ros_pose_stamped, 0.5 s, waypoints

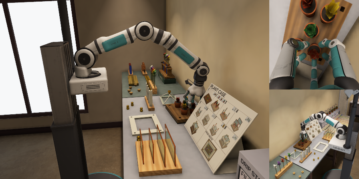R 702 -35 910, -8 22 -97, 81 -55 -19, 52, tips 0 -34 146, 32 -10 146, 20 27 146, -20 28 147, -32 -10 146. Base. Camera 158 -1187 1430, 14 94 -31, 99 -16 -5
pose: {position: {x: 0.7017, y: -0.0351, z: 0.9100}, orientation: {x: -0.881, y: -0.459, z: -0.017, w: 0.116}}
gripper: {position: 0.0518}
thumb: {thumb_x: 0.0000, thumb_y: -0.0336, thumb_z: 0.1461}
index: {index_x: 0.0321, index_y: -0.0102, index_z: 0.1463}
middle: {middle_x: 0.0197, middle_y: 0.0274, middle_z: 0.1462}
ring: {ring_x: -0.0201, ring_y: 0.0278, ring_z: 0.1466}
little: {little_x: -0.0320, little_y: -0.0102, little_z: 0.1459}
base: {forward: 0.0000, left: 0.0000, turn_left: 0.000}

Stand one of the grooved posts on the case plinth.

pose: {position: {x: 0.6807, y: 0.0019, z: 1.0102}, orientation: {x: -0.904, y: -0.414, z: -0.009, w: 0.106}}
gripper: {position: 0.0415}
thumb: {thumb_x: 0.0000, thumb_y: -0.0286, thumb_z: 0.1471}
index: {index_x: 0.0269, index_y: -0.0083, index_z: 0.1473}
middle: {middle_x: 0.0170, middle_y: 0.0232, middle_z: 0.1473}
ring: {ring_x: -0.0162, ring_y: 0.0224, ring_z: 0.1466}
little: {little_x: -0.0282, little_y: -0.0090, little_z: 0.1469}
base: {forward: -0.0005, left: -0.0003, turn_left: 0.000}
